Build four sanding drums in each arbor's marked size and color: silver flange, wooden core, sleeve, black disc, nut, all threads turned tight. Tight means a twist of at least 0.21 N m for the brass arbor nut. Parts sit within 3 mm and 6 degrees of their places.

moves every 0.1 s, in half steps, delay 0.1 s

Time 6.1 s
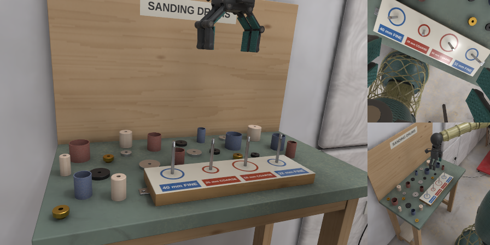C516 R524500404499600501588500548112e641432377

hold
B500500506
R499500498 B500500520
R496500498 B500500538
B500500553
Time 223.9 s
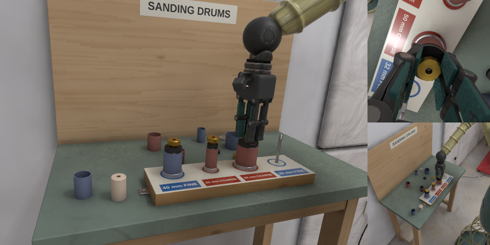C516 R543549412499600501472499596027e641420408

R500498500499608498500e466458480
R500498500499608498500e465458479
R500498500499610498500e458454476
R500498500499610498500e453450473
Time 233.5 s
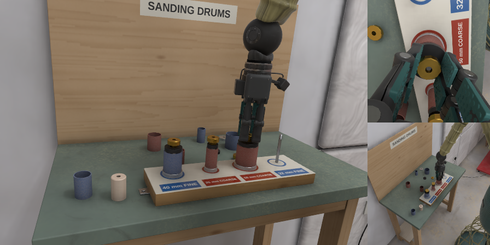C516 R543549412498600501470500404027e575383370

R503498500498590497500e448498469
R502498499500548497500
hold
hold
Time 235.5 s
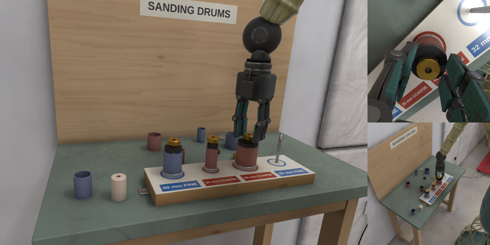C516 R543549412500600501588501452040e603390386

R499500498500390500500e584544550
R500500500500390500500
R500500500500390500500e577552545
R500500500500390500500
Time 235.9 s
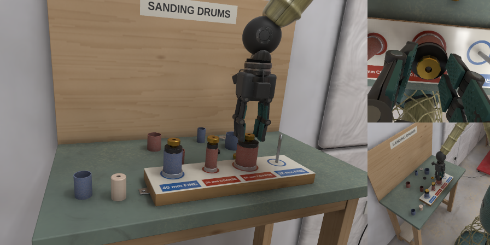C516 R543549412500600501597500523040e616397395

R499500498500388500500e564554537
R499500498500388500500
R499500498500390500500e552552531
R499500498500392500500
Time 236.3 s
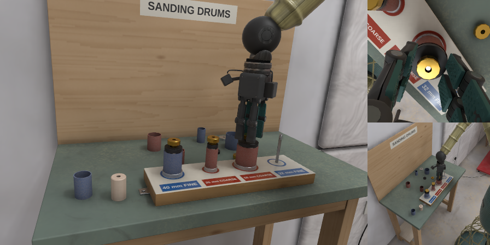C516 R544549412500600501539499592040e633411404

R499500498500392500500e542548524
R499500498500394500500
R499500498498394501500e533542518
R500500500500394500500e532540516
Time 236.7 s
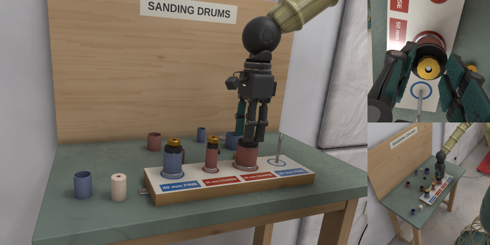C516 R543549412500600501470499595040e639419408

R500500500501394502500
R499500498500396500500e525532514
R499498498500394500500
R499500498500394500500e518530511
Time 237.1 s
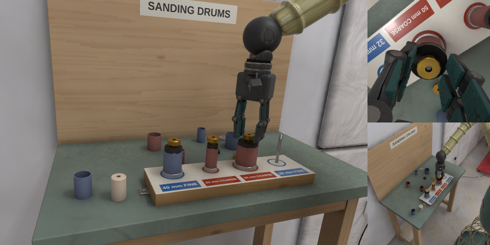C516 R543549412500600501407499536040e646428412

R500500500500396500500
R499500498500394500500e517530510
R499500498500394500500
R499500498500410500500
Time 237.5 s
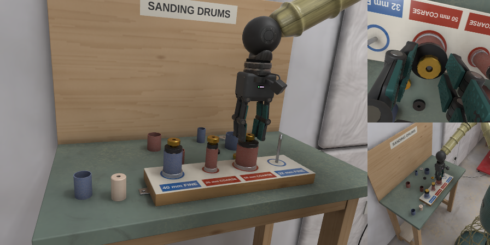C516 R543549412500600500409500459040e649434414

R500498500500452500500
R499498498500486500500
hold
R499500498500500500476
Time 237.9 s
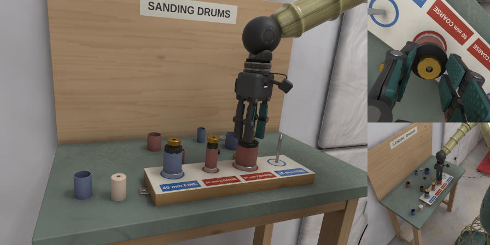C516 R543549412500600500426500432040e650435414

hold
hold
hold
R500500500500518500500e504504502
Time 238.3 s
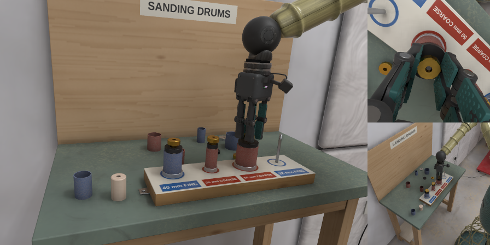C516 R543549412500600500427500432027e650435414

R500500500500558500500
R500500500500590500500e492482493
R500500500500602500500
R500500500500604500500e487474492
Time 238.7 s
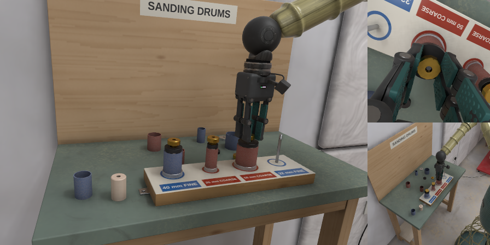C516 R543549412499600500403500474027e648432413

R500500500500602500500
R499500498500604500500e483472490
R499500498500606500500
R499500498500606500500e479468488
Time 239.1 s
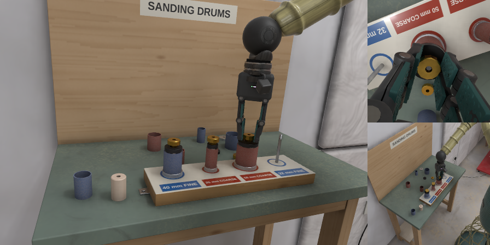C516 R543549412499600500413499549027e644425410

R499500498500604500500
R499500498499602498500e472464486
R499500498499604498500e471464484
R499500498499606498500
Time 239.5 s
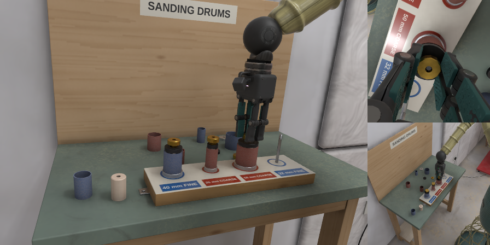C516 R543549412499600500473499596027e639418407

R499500498499604498500e463458480
R499498498499604498500
R500498500499604498500e455456476
R500498500499604498500
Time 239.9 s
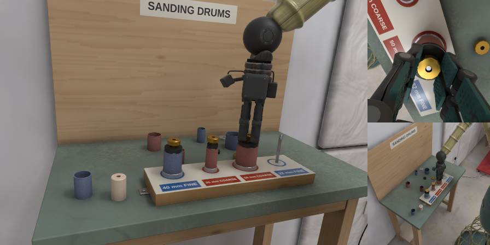C516 R543549412499600501540500592027e632410403

R500498500499602498500e446454470
R500498500499604498500e441454466
R500498500502604499500e436452463
R500498500502604499500
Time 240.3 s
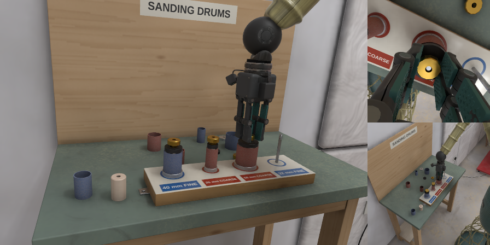C516 R543549411499600500596501527027e617398395

R500498500500604497500
R501498502499592498500e432464461
R500498500502550499500
R500498500502516499500
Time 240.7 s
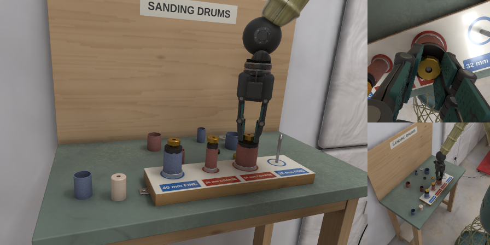C516 R543549412499600500592501461026e604390388

hold
hold
R500498500500528500500e489494491
R500498500500552500500
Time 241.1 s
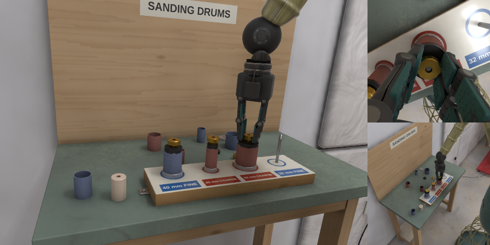C516 R543549412499600501591501459025e604390387

R500498500500540500500
hold
hold
R500498500500504500515
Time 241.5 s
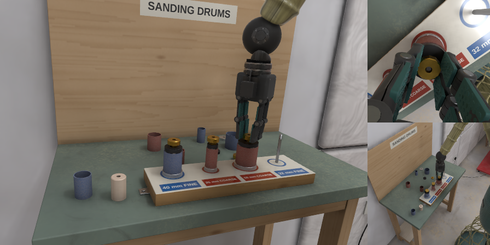C516 R543549412499600500579501439026e600388385

hold
hold
hold
hold
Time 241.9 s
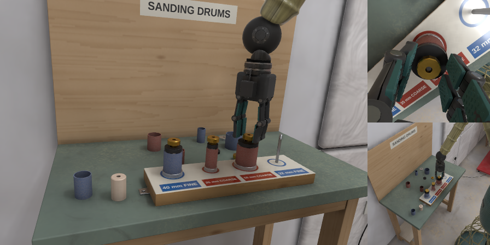C516 R543549412499600500578501438041e599388385

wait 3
R500500497
hold
R499500498
hold
hold
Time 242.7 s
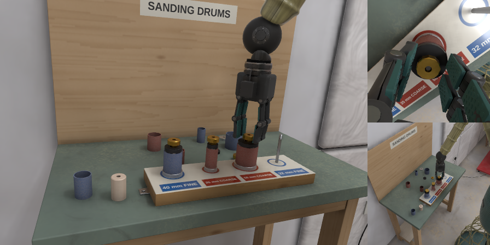C516 R543549411499600500578501438041e599388385

R500484503
R499472513500498500513
R500474540500490500500
R498484568500480500500e552528537
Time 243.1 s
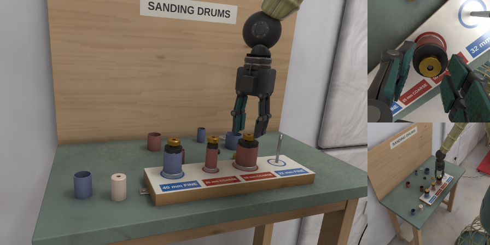C516 R543544415499600501580501440054e604388385

R497496587500472500500e552544551
R497506591500468500500e542550554
R496510590500464500500e536554556
R497510587502464499500e532554551
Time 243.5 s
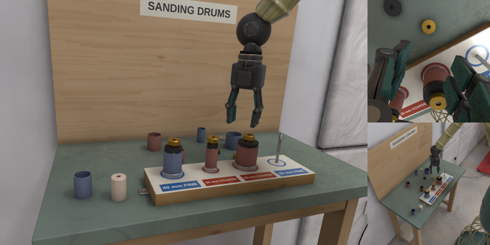C516 R543545435499600500592501460054e615399396

R497510587503464500500
R498510588501464502500
R497508587501466502500
R497510587502466499500e515556541
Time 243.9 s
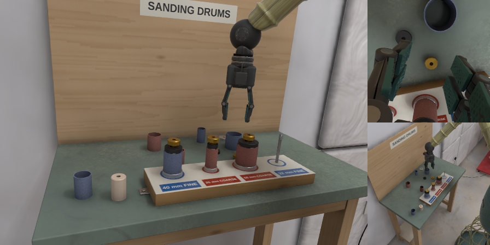C516 R542547454499600500599501486054e620411406

R494510586502464499500
R497510587501464502500
R497512587501466502500
R497518584503466500500
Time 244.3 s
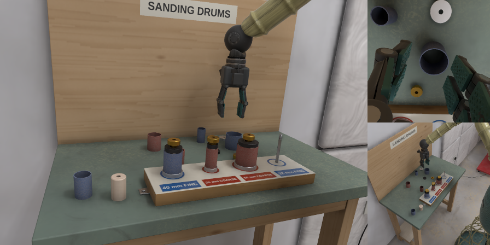C516 R542549473499600499599501513054e622424415

R496532570503468500500e492556533
R496542552503472500500e492554530
R498538531503482500500
R497528510
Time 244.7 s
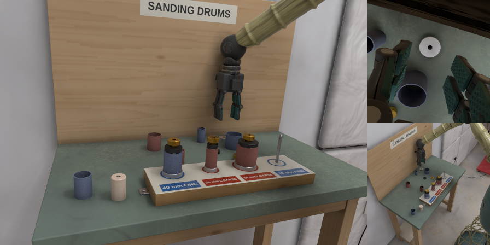C516 R542557486500600500595500532054e620435421

R496512498
hold
R500498497500500500500
hold
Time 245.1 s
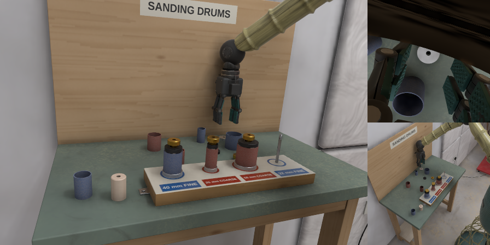C516 R541559486500600501595500533054e619435422

R499502498
R498516497
R498534497
R499554498
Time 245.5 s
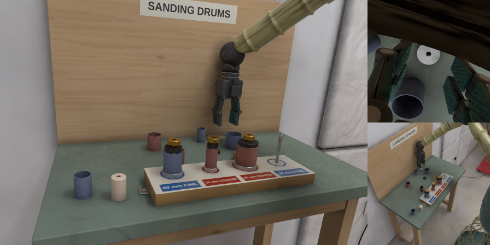C516 R541563485500600500595500533054e618437422

R500564500e487534517
R500554497
R500532497
R500512497
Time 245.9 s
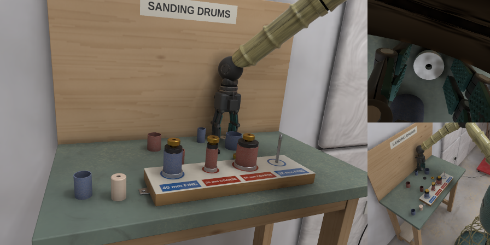C516 R541574485500600500594500533054e615442425

hold
hold
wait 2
R499498498500500500475
hold
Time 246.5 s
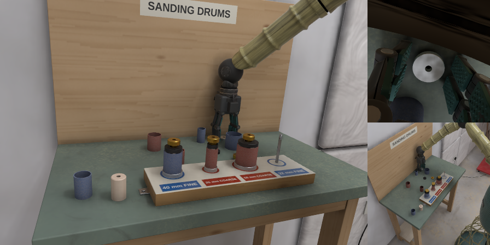C516 R541574485500600500595500533054e615443425

hold
hold
hold
hold
R500490500500500500492
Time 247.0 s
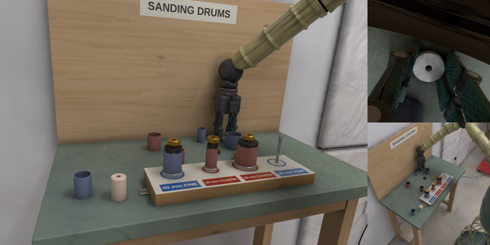C516 R541574485500600500595500533035e615443425

R500472500
R503448488
R511426467e538452474
R520424443e552444467
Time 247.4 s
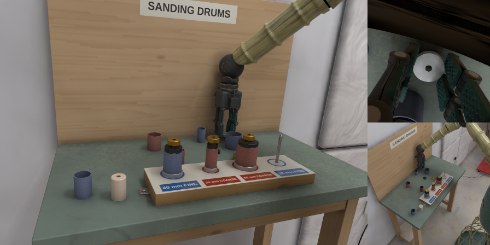C516 R542567484499600500595500533035e619436422

R531444418e556442461
R538462403e557444459
R538468400e557448459
R540468396e555450457
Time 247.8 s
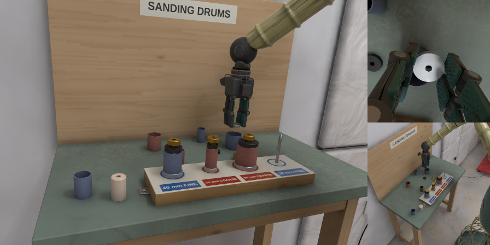C516 R549555466499600501595501533035e632424413

R541468393e553452454
R539468394e551454451
R539468397e549454449
R536470404e543458451
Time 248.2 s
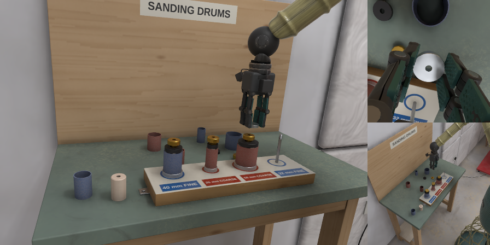C516 R558549444499600501595501533035e643413402

R533474414e539464454
R526480431
R517486455
R509494476
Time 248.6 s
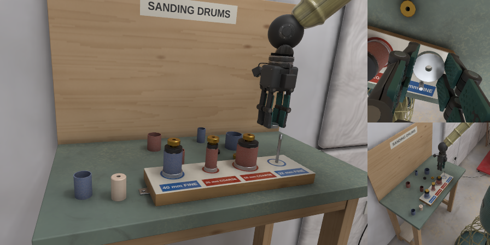C516 R564544428499600501595501533035e649407394

R503498490
hold
hold
hold
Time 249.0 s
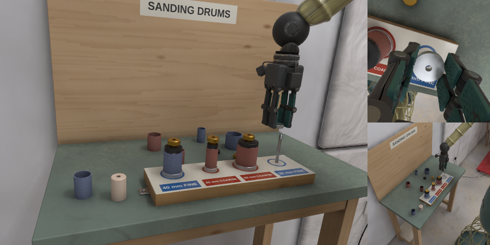C516 R565543426500600500595500533035e650406394

R504502485
R507506472e507496492
R508510470
R508512477
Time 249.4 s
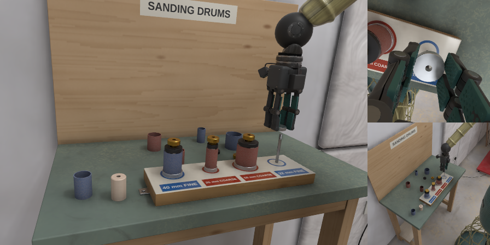C516 R566545421499600501595500533035e650406392

R505514486
R501516494
R499526498
R497538500e482514523
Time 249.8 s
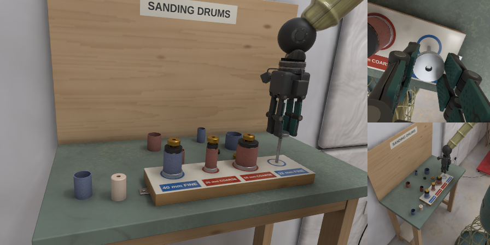C516 R567549420500600500594500533035e647406394

R500554500e475522533
R500564500e466524538
R499564498e462524536
R499554498
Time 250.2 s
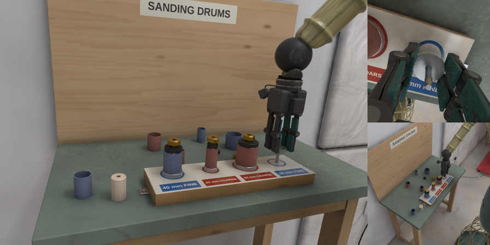C516 R567562420500600500595500533035e640411402

R499536498
R499520498
hold
hold
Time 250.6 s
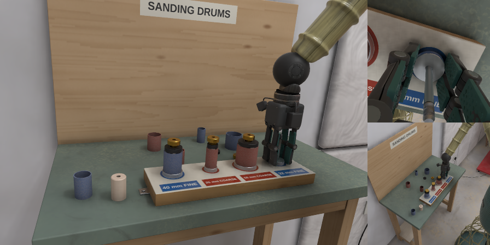C516 R567567420500600500595500533035e636413404

R499500498500500500516
hold
hold
hold
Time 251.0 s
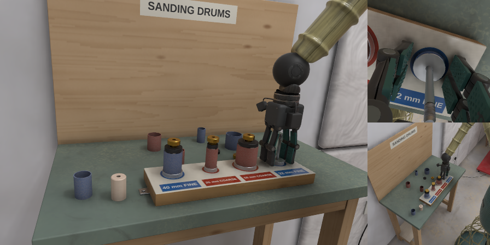C516 R567567420500600500595500533051e636413404

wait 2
R500484500
R500464500e527486480
R500434497e546476464
R496412495500500500495e553468454
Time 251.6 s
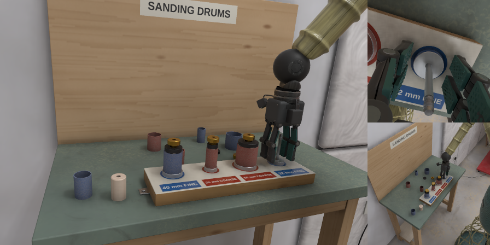C516 R567562420500600500595500533051e642410400

R479406491e534466455
R455416483e505468466
R430446472e462472488
R412472465e428476506
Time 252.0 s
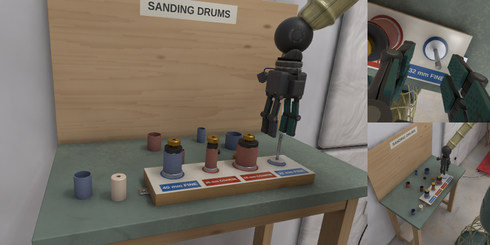C516 R561543417499600501595501533046e643403393

R403490459e406480514
R400498459e399484514
R400500459e399488512
R400502459e402492508
